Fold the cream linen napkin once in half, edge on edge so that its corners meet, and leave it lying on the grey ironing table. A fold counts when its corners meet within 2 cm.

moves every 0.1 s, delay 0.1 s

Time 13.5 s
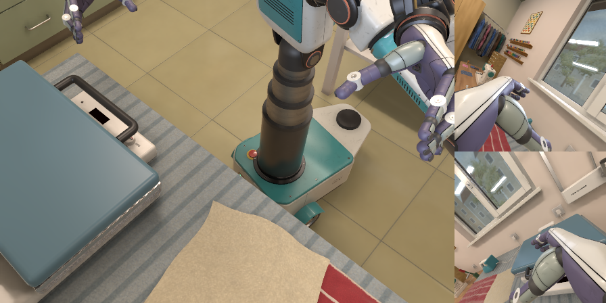C555 R442638427560524424422499438093t515490622i521603619m504605623r487605619l472601598e432676545 L544597333424522439443523579093t515510622i521397619m504395623r487394619l472398598e611661375

hold
Re498492505
Re495480513
R500499501e494472516
Re494471516
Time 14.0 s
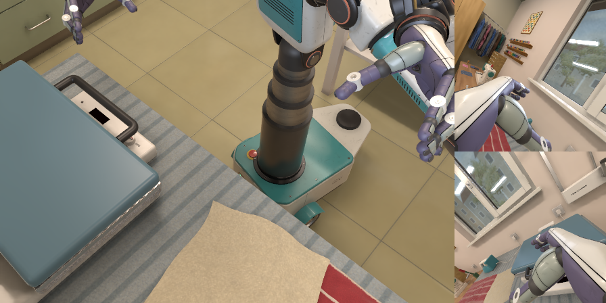C555 R442638427560524424422499438093t515490622i521603619m504605623r487605619l472601598e431669550 L544597333424522439443523579093t515510622i521397619m504395623r487394619l472398598e611661375

Re495472513
Re497475511
Re498475510
Re498475509 L501499501
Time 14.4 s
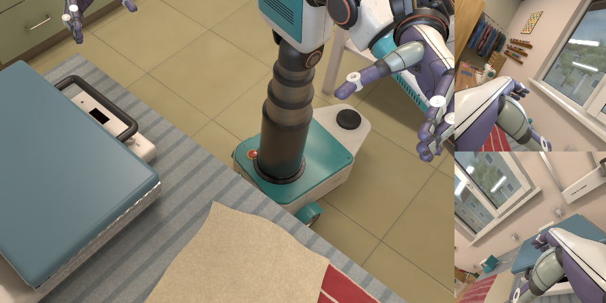C555 R442638427560524424422499438093t515490622i521603619m504605623r487605619l472601598e429657555 L544597333424522439443523579093t515510622i521397619m504395623r487394619l472398598e611661375

Re498476507
R506500497501499496500t500503500i500497501m500497500r500497500l500498501e497484501 L500503501499501499500t500497500i500503501m500503500r500504500l500502501
R517501493502496488500t500504501i500498501m500499500r500495500l500497502e496496492 L501509501499502497500t500496501i500502501m500501500r500505500l500503502
R528503488503493478500t500518503i500492503m500495501e495505483 L502513501498503495500t500482503i500508503m500505501
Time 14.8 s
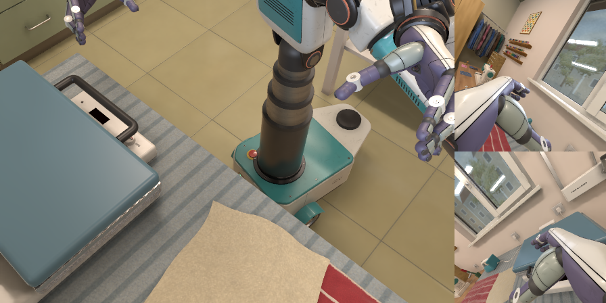C555 R444638426562522425423503437093t515492622i521602619m504604623r487604620l472601599e428650556 L544598334424523439444524579093t515508622i521398619m504396623r487397620l472400599e611662375

R538505484505491469500t500502500i500499501m500498500r500499500l500499500e494510476 L502514502498504494500t500498500i500501500m500502500r500501500l500501500
R542506483508490464500t500506500i500497501m500497500r500499500l500499500 L502517502497504493500t500494500i500503501m500503500l500501500
R541506485510490463500t501517499i500491502m500494500 L502523503496506491500t501483499i500509502m500506500
R537505487511492463500t500496499i500501500m500499500r500499500 L502527503496507489500t500504499i500501500m500499500r500501500
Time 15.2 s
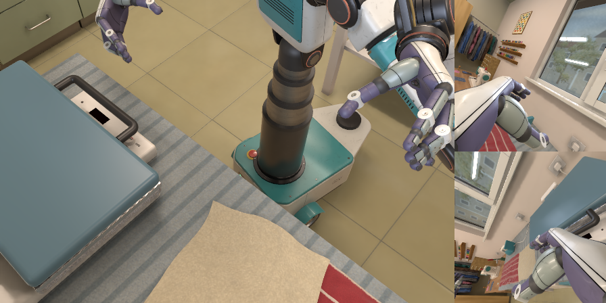C555 R463639418577489436448548429081t515503623i521596621m504600623r488600620l472598600e425656544 L545607335423530444454535582080t515497623i521403621m504401623r487399620l472402600e610675381

R534505489512493463500l501499501 L503527504496507489500i500497500m500499500l501501501
R531504490513494463500e499512478 L503527504496507489500
R528504490515494464500e499510479 L502527503496508488500
R525503489515495464500l500501500e500510479 L502526503495508488500l500499500
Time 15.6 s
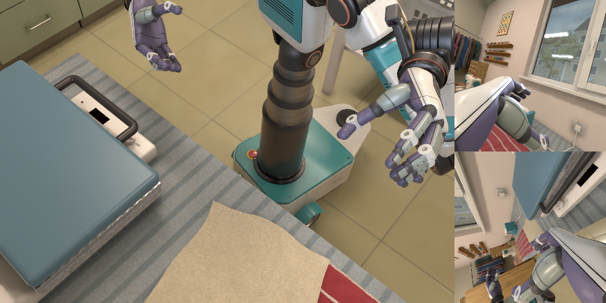C555 R475640414569462439486577438089t515496623i521599620m504600623r488600620l472597601e425661536 L546619336423539450468545583088t515504622i521401621m504400623r488400620l472403601e610685387

R522503489516496464500 L502526503495508489500
R519503489516497465500 L502526503496508488500e507516525
R517503488517497465500 L502525503496507488500e509511523
R515502487517498464500 L502524503495507489500
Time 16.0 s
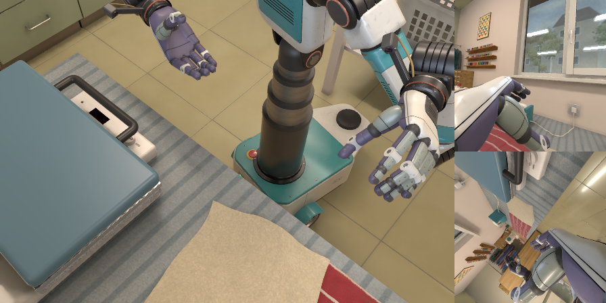C555 R485641408544444429542582461090t515495622i521599620m504600623r488600620l472598600e425666525 L547632338426550456490556582090t515505622i521401620m504400623r488400620l472402600e613695400

R512502485517499464500 L501524502495508488500
R510502484517500464500 L501523502496508488500
R509503483517500464500 L501522502496507488500
R508503482516501464500 L501521502495507488500
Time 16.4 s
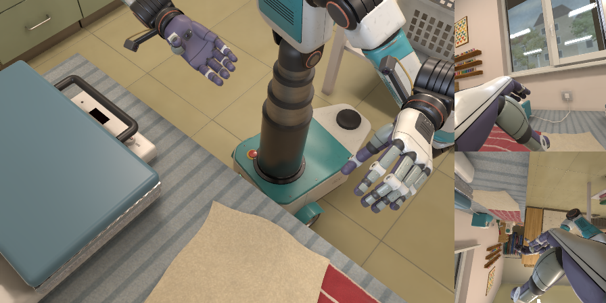C555 R488642400513448415582554480090t515495622i521599620m504600623r488600620l472598600e425663517 L547643339431560460510562578090t515505622i521401620m504400623r488400620l472402600e616698408

R506504480516502464500e495464477 L501521502495508488500
R503504479516503464500e500480476 L501520502496508489500
R502505478516504464500e503492475 L500519502496508488500
R501506477515506464500 L500519502496508488500
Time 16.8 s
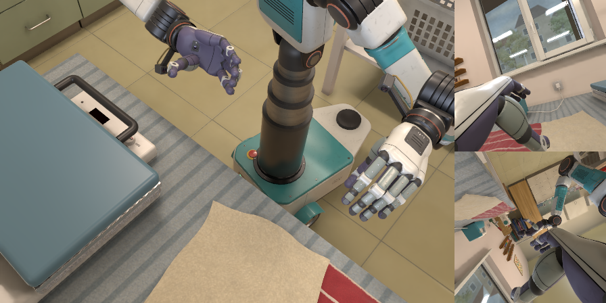C555 R489645391488467406598512484090t515495622i521599620m504600623r488600620l472598600e424653509 L548651340437568463528564571090t515505622i521401620m504400623r488400620l472402600e619698413

R501506476515507464500 L501519502495507488500
R501509477514508464500 L500518501495507488500
R500510477513510464500e512509472 L499517501496508488500
R501512477513512465500 L500517501496508488500
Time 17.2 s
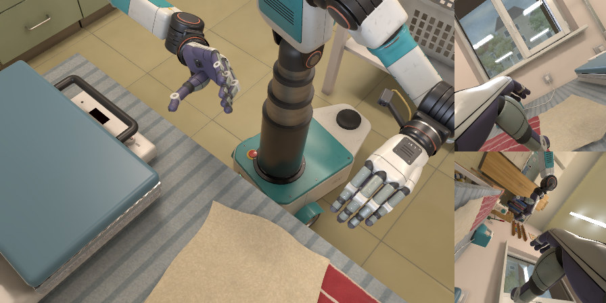C555 R488650380468502405588463470090t515495622i521599620m504600623r488600620l472598600e427655497 L548660340447577464548562562090t515505622i521401620m504400623r488400620l472402600e623696416

R503514478514513466500 L500516502496507489500
R505517481514514466500e519515470 L500515501496507490500
R506518484514515466500e522515470 L500512501496506490500
R510520487516516467500e523510469 L499510501497506491500
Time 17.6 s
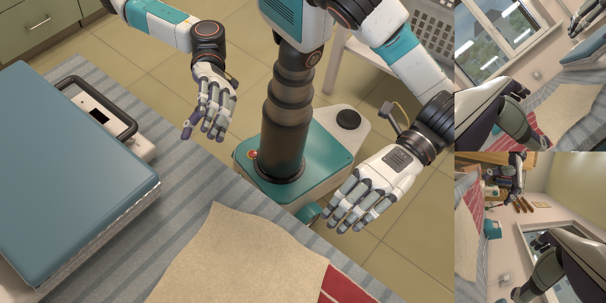C555 R489658371461541417550434444090t515495622i521599620m504600623r488600620l472598600e434660483 L548667341456583465564556552090t515505622i521401620m504400623r488400620l472402600e626694417

R514521492518517469500e525508469 L499509501497506492500
R517520497518516472500e525507472 L500508501497504493500
R518518501516513477500e518493476 L500506500498503494500
R517514503514510482500e511480480 L500505500498503495500
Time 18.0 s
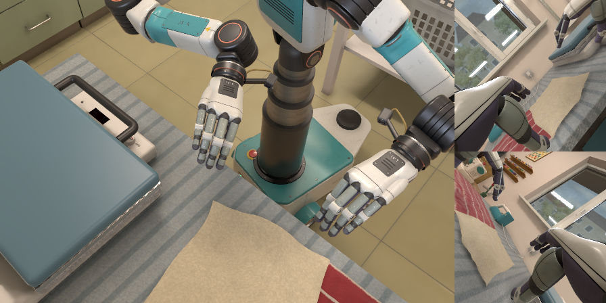C555 R496669369471576442502440420090t515495622i521599620m504600623r488600620l472598600e445664470 L548672341464586464574550544090t515505622i521401620m504400623r488400620l472402600e627691416

R514510504511507487500e507478485 L501504501498502496500
R509506503507504493500e504485491 L501503501499502497500
R503501502503502497500e502493496
hold
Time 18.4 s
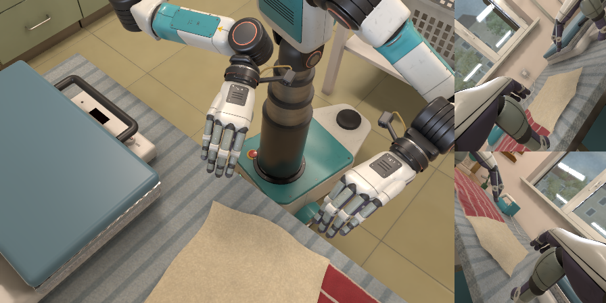C555 R501674371480587456485453413090t515495622i521599620m504600623r488600620l472598600e449657464 L548673341467587463578547541090t515505622i521401620m504400623r488400620l472402600e628690416

hold
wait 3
L499499501
hold
hold
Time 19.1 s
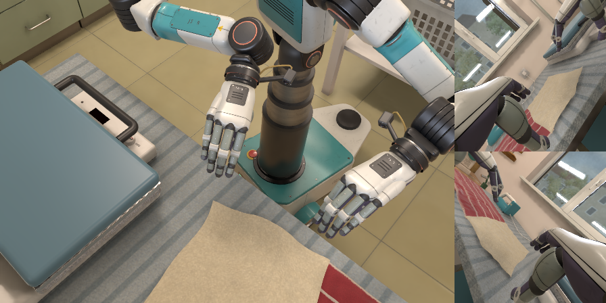C555 R501674371480588456485453413090t515495622i521599620m504600623r488600620l472598600e448656463 L548673341467587464578547541090t515505622i521401620m504400623r488400620l472402600e628690415

hold
R497499498504499500500e498492500
R494499495508497500500e497482499
R493501493511496499500e497474498 L502499501
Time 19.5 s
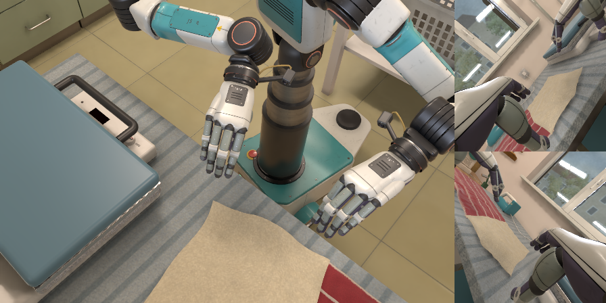C555 R500674371480589458486455412090t515495622i521599620m504600623r488600620l472598600e448655463 L548673341467587464579547541090t515505622i521401620m504400623r488400620l472402600e628690415

R491504492514495499500e498469497 L501499501
R489507491516495499500e501471496 L499500500
R490511492516495499500e504482495 L498500500
R493515493515494499500e507493493
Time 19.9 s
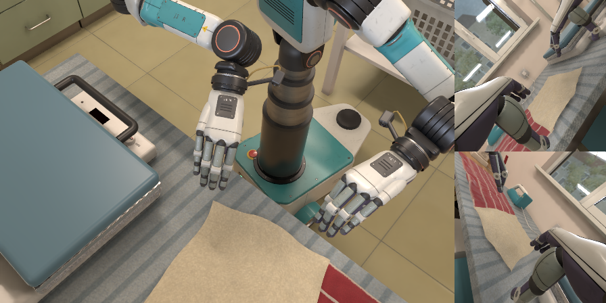C555 R497676368484596476492475404090t515495622i521599620m504600623r488600620l472598600e448643462 L548673341467587463578547541090t515505622i521401620m504400623r488400620l472402600e629690416

R495519494515494499500e509499492
R497519496513495499500 L500499500
R499519498511496499500
R500516499509497499500 L501500500
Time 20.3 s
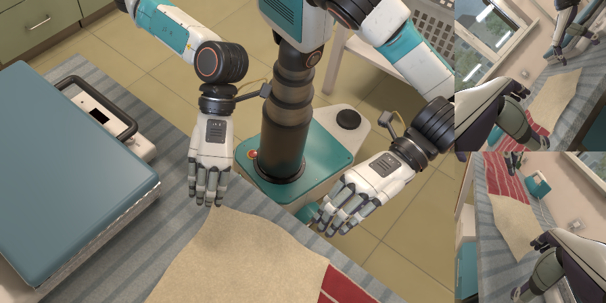C555 R494684366487599497500497400090t515495622i521599620m504600623r488600620l472598600e451641459 L548673341467587463578547541090t515505622i521401620m504400623r488400620l472402600e628690416

R500513499506498500500
R500510500503499500500
R500509501
R500508500
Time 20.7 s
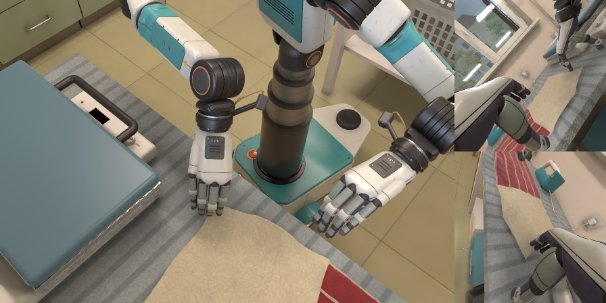C555 R494691366488599507504507400090t515495622i521599620m504600623r488600620l472598600e454644456 L548673341467587463578547541090t515505622i521401620m504400623r488400620l472402600e628690416

R500507500
hold
hold
hold
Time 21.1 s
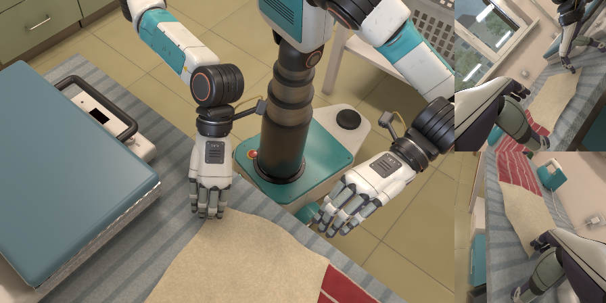C555 R494693366488599507503507400090t515495622i521599620m504600623r488600620l472598600e454645457 L548673341467587463578547541090t515505622i521401620m504400623r488400620l472402600e628690416

R500502500
R501504500
R501503501
L500500500
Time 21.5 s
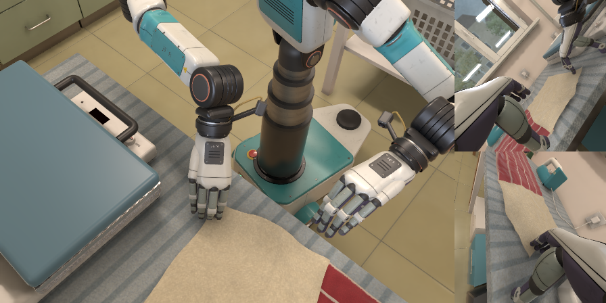C555 R494694366488599506503507400090t515495622i521599620m504600623r488600620l472598600e454646457 L548673341467587464579547541090t515505622i521401620m504400623r488400620l472402600e628690416

hold
hold
R500504500
R500506500m501501500
R500506501
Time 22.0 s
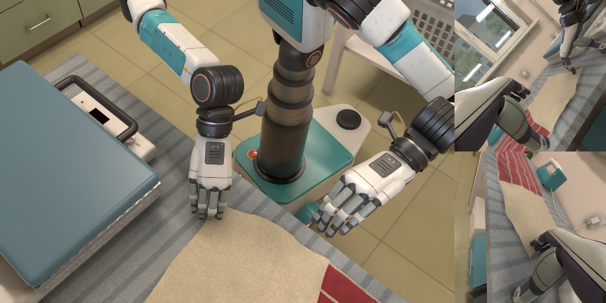C555 R494694365488599505503506400089t515495622i521599620m503598623r488600620l472598600e454646457 L548673341467587463578547541090t515505622i521401620m504400623r488400620l472402600e628690416

Rm501503500
hold
hold
R501503506502503500500m501504500 L499508499
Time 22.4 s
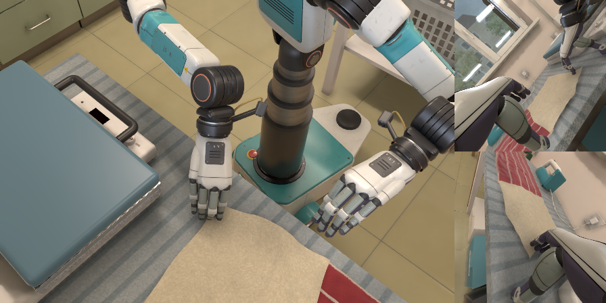C555 R494694365488599505503505400089t515495622i521599620m503599623r488600620l472598600e454646457 L548673341467587463578547541090t515505622i521401620m504400623r488400620l472402600e628690416

R501500510502506500500m502504500 L498517499
R501499513502507500500 L498521499
R502499514502507500500m501498500e496495503 L498523499
R502500514501507500500m500497500e496495503 L498523499500499500500
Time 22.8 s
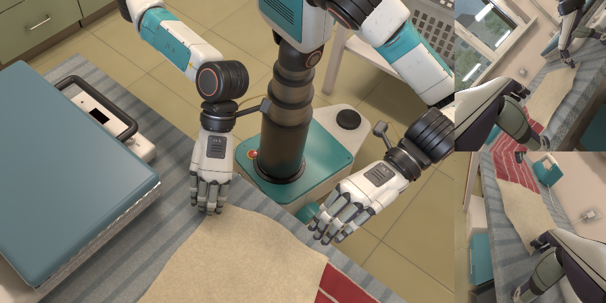C555 R495694370488599507495506400092t515495622i521600620m505604622r488600620l472598600e453646458 L547681341467587464578547541090t515505622i521401620m504400623r488400620l472402600e628692419

R502500513501507500500 L499522499
R502500512501507500500m499497501 L499518499
R502500511500506500500m499497501 L499514499
R502500507 L500507500
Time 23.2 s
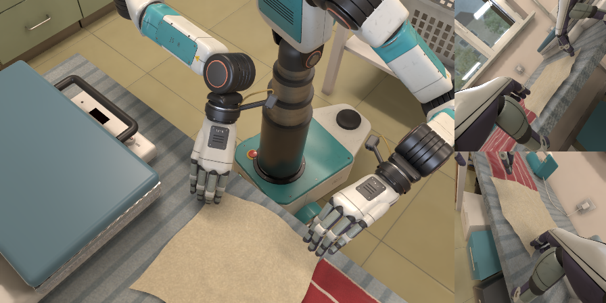C555 R496694376489599508484506402091t515495622i521600620m504602623r488600620l472598600e451645459 L547691340468587463578547542090t515505622i521401620m504400623r488400620l472402600e626696424

R500500502501501500500m500497500
R499501500m500498500 L499500500
R499501501
L500500501
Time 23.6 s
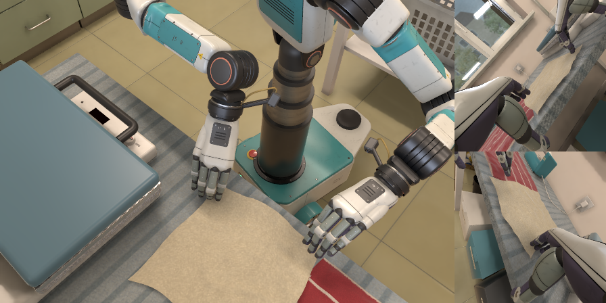C555 R496694376489599509483507402090t515495622i521600620m505600623r488600620l472598600e451645459 L547691340467587463578547541090t515505622i521401620m504400623r488400620l472402600e626696424

L501504502
L503508502
R500500500m499499501 L502512500
L500513497
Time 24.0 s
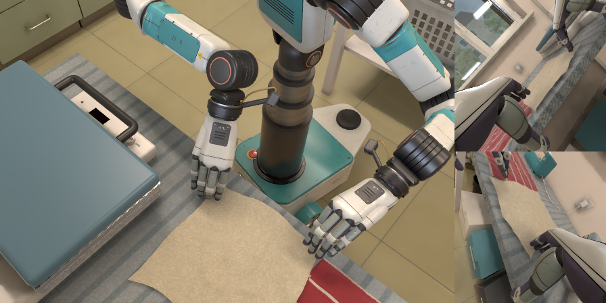C555 R496694376489599509483507402090t515495622i521600620m505600623r488600620l472598600e451645459 L547695340467587463578547541090t515505622i521401620m504400623r488400620l472402600e626697426

L498511496
R500501500m499499500 L497508497
L498507498
L500508499
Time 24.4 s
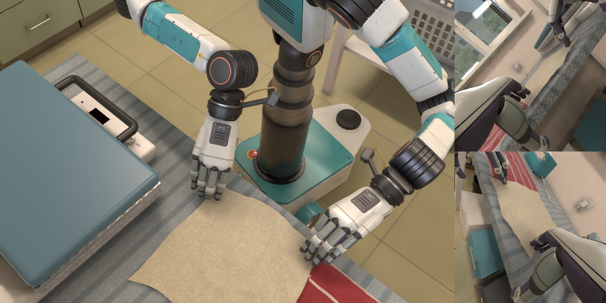C555 R496694376489599509483507402090t515495622i521600620m504599623r488600620l472598600e451645459 L546699339467587463578547541090t515505622i521401620m504400623r488400620l472402600e625698426

Rm499500500 L500508500
L500506501
hold
L500501500m500501500
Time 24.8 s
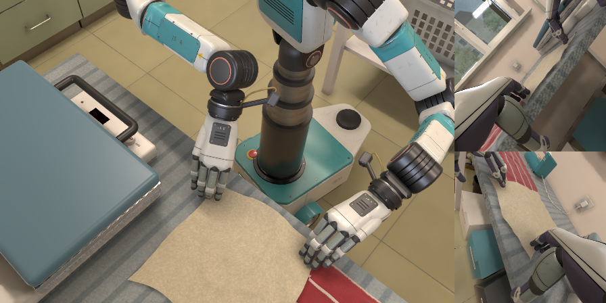C555 R496694376489599509483507402090t515495622i521600620m504599623r488600620l472598600e451645459 L546702339467587463578547541090t515505622i521400620m504399623r488400620l472402600e624699428

Rm500501500 L500501500500500500500
hold
Li500502501
hold
Ri500498501m500498500r500499500l500499501 Lm500502500r500501500l500501501
R501501500t500504500i500495501m500495500r500496500l500496502 L500501500499500501500t500496500i500505501m500505500r500505500l500504502
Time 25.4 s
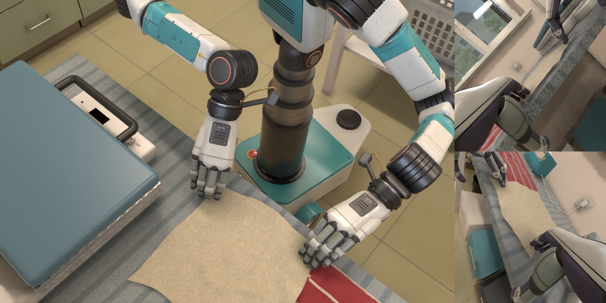C555 R496694376489599509483507402090t515495622i521600620m504600623r488600620l472598600e451645460 L546702339467587463578547541090t515505622i521400620m504399623r488400620l472402600e624699428

R503501500500500500500r500496500 L500501501498500503500
R503503502495500501500m501495500r500496500l500496502 L500500502498500504500i500504501m500505500r500504500l500504502
R503505504491500501500t500504499m501494500r500496500l500496502 L500500502499500504500t500496500i501500500m500505500r500504500l500504502
R502505504489500501500t500504500i500496501m501495500r500496500l500496502 L499500501498500503500t500496500i501500500m500505500r500504500l500504502
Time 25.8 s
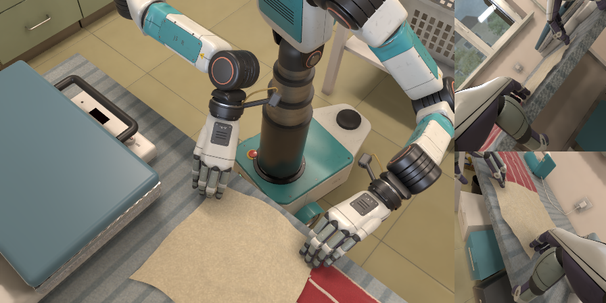C555 R497695377488599503482501402083t515499622i521595621m504596623r488595620l472594602e449646461 L546702339463584461575552540083t515501622i521403621m504404623r488405620l472406602e623701431

R503505503488500502500t500504500i500493502m500494500r500496500l500496502e494516508 L499500501498500504500i500503501m500505500r500504500l500504502
R504505503488500502500t500504500i500490502m500494500r500496500l500496501e496524508 L500499501498500504500t500496500i500499500m500505500r500504500l500504501
R504505503488500502500i500488501m500495500r500496500l500496501e496523508 L500499502498500504500i499500500m500505500r500504500l500504501
R503505502488500502500t500503500i500497501m500495500r500496500l500497501e497524509 L500499502498500504500t500497500i500502501m500505500r500504500l500503501
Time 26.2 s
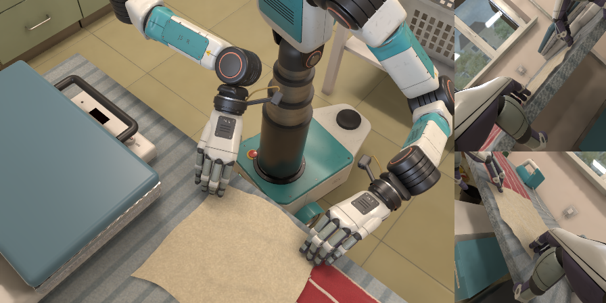C555 R498697377485598487483485403074t515503622i521592622m504591623r488591620l472589604e447652464 L545702340458581458573557539076t515498622i521404621m504408623r488409620l472411604e622702433

R503505502489500502500t500503500i500496500m500495500r500496500l500501500e499529510 L500499501498500504500t500497500m500505500r500504500l500499500
R503505503489500502500t500503500i500494500m500495500r500496500l500501500e501532511 L500500501498500504500t500497500m500505500r500504500l500499500
R503504502488500502500t500504500m500495500r500496500l500498501e502531512 L500500501498500504500t500497500i500504501m500505500r500504500l500502501
R504504503488500502500t500504500i500492500m500495500r500496500l500496501e502525511 L500499502498500504500t500497500i500505501m500505500r500504500l500504501
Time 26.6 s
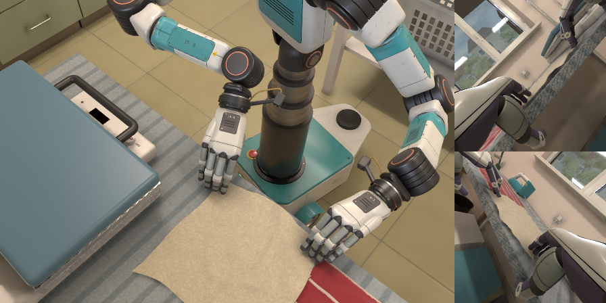C555 R499698377482593468483464408063t515508622i521587623m504584623r488586620l472588605e447667469 L545701340453576456568563537068t515494622i521406622m504415623r488415620l472412605e620705437

R504504504488500502500t500504500i500492500m500495500r500496500l500496501 L500499502498500504500t500497500i500505501m500505500r500505500l500504501
R505503504488500502500t500504500i501492500m500495500r500495500l500496501 L500499501497500504500t500497500i500505501m500505500r500505500l500504501
R505503504488500502500t500503500m500495500r500495500l500499500 L499499501497500504500t500497500i500505500m500505500r500505500l500501500
R505503504488500502500t500503500i500493500m500495500r500495500l500499500 L500499502498500504500t500497500i500505500m500505500r500505500l500501500
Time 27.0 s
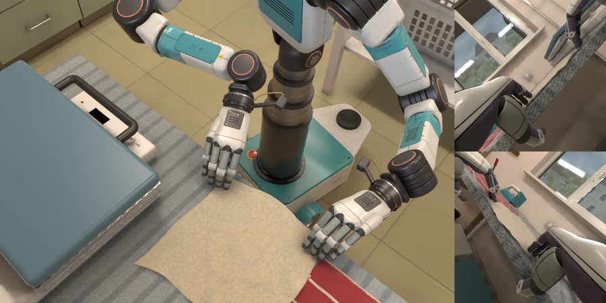C555 R500699378479585451485448416053t515512622i521580623m504578623r488581620l472583606e448675473 L544701340448572453564569534059t515490622i521412623m504421623r488420620l472417606e617707440

R505503504488500502500t500504500m500495500r500495500l500499500 L501499502498500504500t500496500m500505500r500505500l500501500
R504502503488500502500t500504500i500495500m500495500r500495500l500501500 L501499502498500504500t500496500i500505500m500505500r500505500l500499500
R503502503488500502500t500504500i500495500m500495500r500495500l501500500 L500499503498500504500t500496500i500506500m500505500r500506500l501500500
R504502503488500503500t500504500m500495500r500494500e502510506 L500498503498500504500t500496500i500506500m500505500r500506500
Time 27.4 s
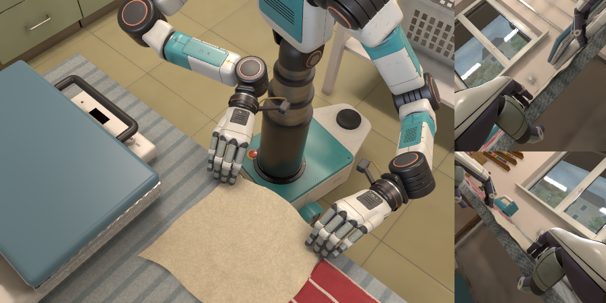C555 R502700379476573436487433427044t515516622i521575623m504574623r488575620l472583606e449681476 L545700342444567451560574532049t515486622i521418623m504426623r488426620l472417606e615709443

R503501503489500502500i500496500m500495500r500494500l500499500 L500499502498500503500t500496500i500505500m500505500r500506500l500501500
R503500501493500501500t500504500i500496500m500494500r500494500 L501499502499500502500t500496500i500505500m500505500r500506500
R502498500t500505500i500497500m500494500r500494500l500501500 L501498502t500496500i500505500m500505500r500506500l500499500
R503497500t500505500i500496500m500493499r500494500l500500501 L501497502t500495500i500505500m500506500r500506500l500501500
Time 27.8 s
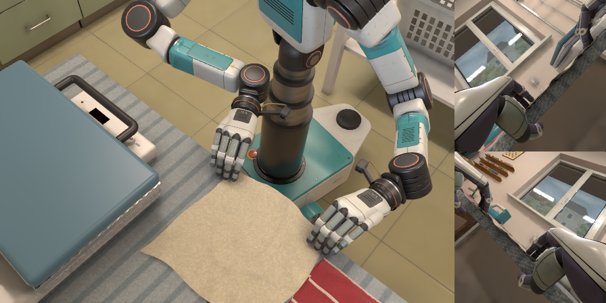C555 R503700380474564427488423437035t515520622i521571623m504570624r488567620l472582606e450684478 L545700342441563449557577530038t515481622i521425623m504431623r488434620l472418606e613711445

R503497500t500505500i500496500m500493499r500494500l500501500 L501497501t500495500i500505500m500506500r500506500
R502498500t500505500m500493499r500494500l500498501 L501498501t500494500i500505500m500506500r500506500l500501500
R501498500t500505500i500496500m500494500r500494500l500496501 L500498502t500494500i500505500m500506500r500506500
R502497500t500505500i500496500m500494500r500494500 L500497502t500494499i500505500m500507499r500506500l500503501
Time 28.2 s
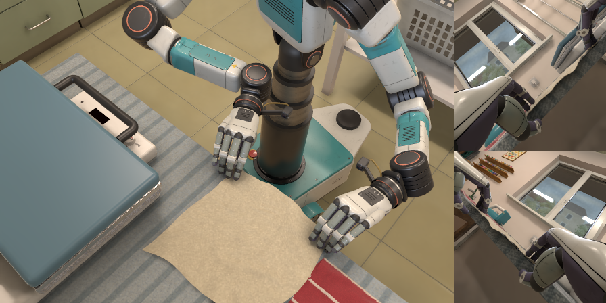C555 R504699380474564427488423437025t515526622i521567623m504564623r488560620l472582606e450684477 L545698343441563449557577530026t515475622i521431623m504437624r488441620l472419606e613710445

R502496500t499500500i500496500m500493500r500494500l500495501 L501496502t500494500i500505500m500507499r500506500l500507502
R502495500i500496499m500493499r500494500l500495501 L501496502t500495500i500505500m500507499r500506500l500510502
R502495501i500496499m500493499r500494500l500495501 L501495502t500496500i500505499m500506499r500506500l500511501
R501496501i500496499m500493499r500494500l500494500 L501496501t499495500i500505499m500506500r500505500l501506500
